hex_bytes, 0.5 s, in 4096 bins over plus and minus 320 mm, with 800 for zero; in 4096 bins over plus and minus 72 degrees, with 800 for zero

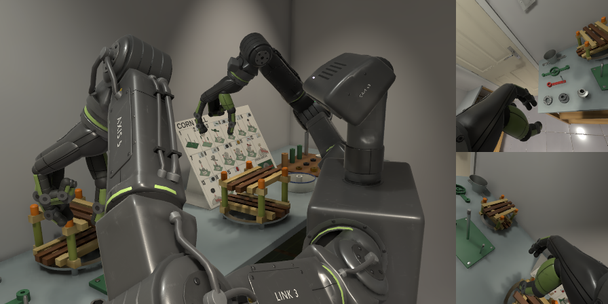R -34 241 1123, 1 100 1, -92 0 39, 60, tips 15 9 124, 24 84 125, 6 84 125, -10 40 66, -22 39 59. L -205 237 565, 0 100 -1, 98 0 -20, 32, tips 15 -23 124, 24 -71 125, 7 -70 125, -10 -40 66, -21 -39 60. Base. Camera 545, -1 26 97, 100 2 0

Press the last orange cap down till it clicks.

80B7FB7F87FF80980D608800800800800800800800800800800800800800800800802800800800800800AAB800800800800800800800800800800800800800800800800800800
